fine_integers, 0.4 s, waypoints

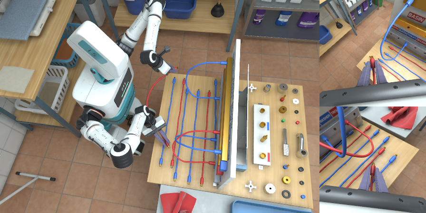R 412 -155 838, 52 -23 -83, -68 -69 -23, 16. L 349 206 1027, 31 42 -85, 82 -57 2, 16. Base. Camera 607 -512 2159, -20 38 -90, 95 31 -8
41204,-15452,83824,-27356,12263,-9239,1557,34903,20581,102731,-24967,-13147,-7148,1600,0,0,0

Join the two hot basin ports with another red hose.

47247,-2521,85304,-25990,6984,-8468,0,40104,19236,106955,-27032,-7939,-8404,0,-19,-4,-3
